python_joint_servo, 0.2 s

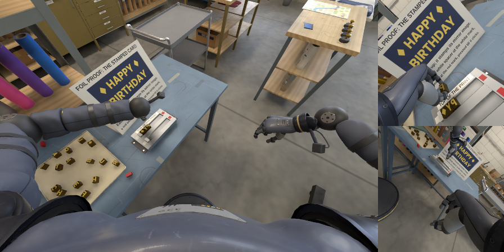R joints 3 71 -19 112 99 -56 -55, 401 -301 133, 1 5 -100, 34 94 5, 21, tips 15 22 125, 15 72 126, 7 43 74, -10 40 66, -21 39 59. L joints 60 46 -88 107 26 -90 111, 527 249 92, 4 2 -100, -73 -68 -5, 9, tips 15 -30 124, 15 -64 125, 7 -45 63, -10 -43 56, -22 -42 51. Torso joints 830. Base. Camera 120 1 676, 52 2 -85, 3 -100 0
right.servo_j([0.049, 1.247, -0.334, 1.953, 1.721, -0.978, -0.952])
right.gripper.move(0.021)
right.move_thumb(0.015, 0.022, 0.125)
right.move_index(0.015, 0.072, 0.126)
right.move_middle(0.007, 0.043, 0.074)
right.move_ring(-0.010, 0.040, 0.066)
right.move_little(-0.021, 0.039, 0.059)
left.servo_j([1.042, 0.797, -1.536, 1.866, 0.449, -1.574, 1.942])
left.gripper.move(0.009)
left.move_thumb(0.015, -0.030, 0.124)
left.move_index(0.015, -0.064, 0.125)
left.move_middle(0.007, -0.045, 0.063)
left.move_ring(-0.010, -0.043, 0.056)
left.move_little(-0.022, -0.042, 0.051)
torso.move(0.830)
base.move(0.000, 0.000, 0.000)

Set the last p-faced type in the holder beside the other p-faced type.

right.servo_j([0.047, 1.247, -0.335, 1.956, 1.718, -0.974, -0.950])
right.move_index(0.015, 0.072, 0.125)
right.move_middle(0.007, 0.044, 0.074)
right.move_little(-0.021, 0.040, 0.059)
left.servo_j([1.018, 0.654, -1.494, 1.734, 0.490, -1.732, 2.084])
left.gripper.move(0.000)
left.move_thumb(0.016, -0.049, 0.118)
left.move_index(0.018, -0.046, 0.119)
left.move_ring(-0.010, -0.044, 0.056)
torso.move(0.831)
